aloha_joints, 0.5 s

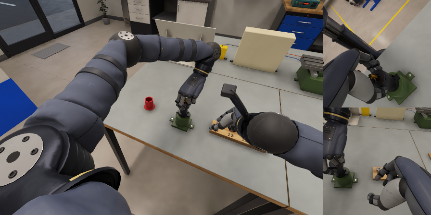R joints 83 20 -86 120 44 -80 118, 456 91 1062, 0 50 -86, 100 -8 -5, 19, tips 15 23 124, 15 70 125, 7 43 74, -10 40 66, -21 39 60. L joints 95 31 -108 66 119 -109 -149, 524 251 1001, 0 0 -100, 100 -5 0, 35, tips 15 -21 124, 24 -70 125, 6 -71 125, -10 -43 56, -22 -42 51. Torso joints 741. Base. Camera 113 49 1453, 53 43 -73, 62 -78 0
[1.655, 0.547, -1.886, 1.152, 2.079, -1.910, -2.595, 0.37, 0.015, -0.021, 0.124, 0.024, -0.070, 0.125, 0.006, -0.071, 0.125, -0.010, -0.043, 0.056, -0.022, -0.042, 0.051, 1.444, 0.344, -1.495, 2.099, 0.761, -1.394, 2.055, 0.19, 0.015, 0.023, 0.124, 0.015, 0.070, 0.125, 0.007, 0.043, 0.074, -0.010, 0.040, 0.066, -0.021, 0.039, 0.060, 0.741, 0.000, 0.000, 0.000]

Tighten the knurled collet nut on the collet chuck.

[1.659, 0.516, -1.889, 1.190, 1.973, -1.960, -2.769, 0.21, 0.016, -0.041, 0.119, 0.023, -0.060, 0.123, 0.006, -0.060, 0.123, -0.010, -0.043, 0.056, -0.021, -0.041, 0.051, 1.444, 0.344, -1.494, 2.099, 0.761, -1.394, 2.054, 0.20, 0.015, 0.023, 0.124, 0.015, 0.070, 0.125, 0.006, 0.043, 0.073, -0.010, 0.041, 0.065, -0.021, 0.039, 0.060, 0.741, 0.000, 0.000, 0.000]
